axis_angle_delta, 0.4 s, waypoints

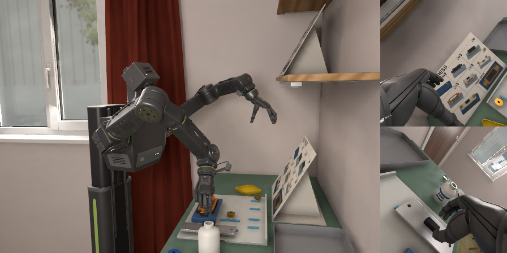R 490 -191 84, 0 0 -100, 29 -96 0, 30, tips 13 18 105, 20 61 106, 6 60 105, -8 34 55, -18 33 50. L 559 270 343, 0 0 -100, -100 0 0, 81, tips 13 10 103, 18 -89 104, 3 -90 105, -11 -90 102, -24 -88 86. Base. Camera 939 -1207 527, -45 88 -13, 89 45 -2

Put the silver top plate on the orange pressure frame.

right position: 0.3 -1.0 -4.9; rotation: -0.23 -0.11 -0.97 4.2; thumb: 0.0 0.0 0.0; index: 0.0 0.0 0.0; middle: 0.0 0.0 0.0; ring: 0.0 0.0 0.0; little: 0.0 0.0 0.0
left position: 0.0 0.0 0.0; rotation: 0.69 0.71 -0.14 0.1
base: 0.0 0.0 0.0
